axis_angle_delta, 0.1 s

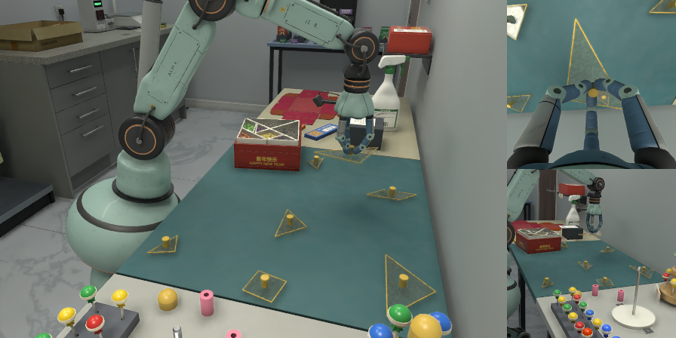R 481 -65 143, 1 -1 -100, 81 58 0, 7, tips 0 -8 146, 11 6 146, -12 7 146. Base. Camera 194 -974 537, 4 90 -44, 100 -5 0

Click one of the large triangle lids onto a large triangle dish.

position: -2.6 5.5 0.1; rotation: 0.03 0.02 -1.00 22.0; gripper: 0.0; thumb: 0.0 1.3 -0.7; index: -1.6 -1.0 -1.0; middle: 1.5 -0.9 -0.9
